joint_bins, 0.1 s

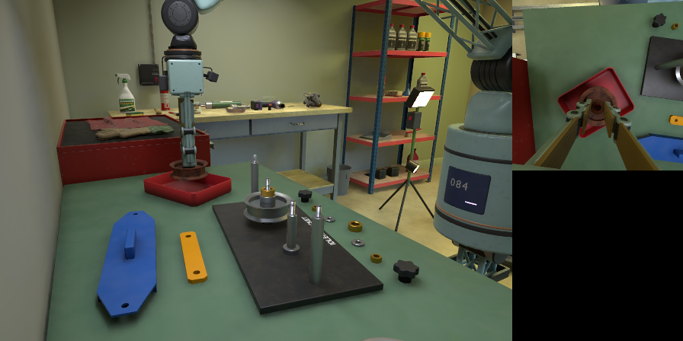R joints 19 49 83 0 48 -8, 884 -289 103, 0 0 -100, 18 98 0, 31. Torso joints 160. Camera 1119 573 314, -43 -86 -28, -89 45 0

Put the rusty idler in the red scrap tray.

128 130 129 128 126 128 0 128
